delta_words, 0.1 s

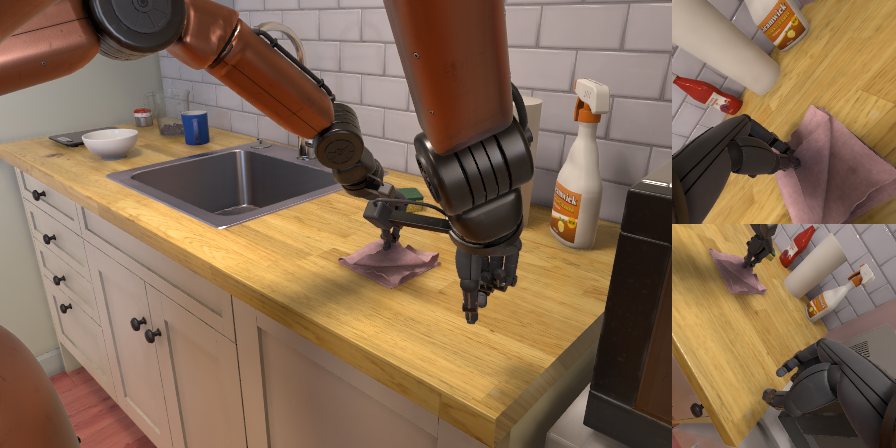R 144 293 493, 0 100 1, 51 -1 86, 11, tips 13 22 104, 12 56 105, 5 37 63, -8 34 55. L 80 351 794, -1 100 -1, -71 -1 -71, 0, tips 12 -34 106, 14 -46 106, 5 -37 54, -9 -36 48. Camera 385, -1 37 93, 100 2 0

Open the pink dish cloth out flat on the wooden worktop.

R right 0 close 1t500500500i500500500m500500500r500500500 L left 1 up 9 near 3 tipaway 0t501488496i502512496m500499500r500500500
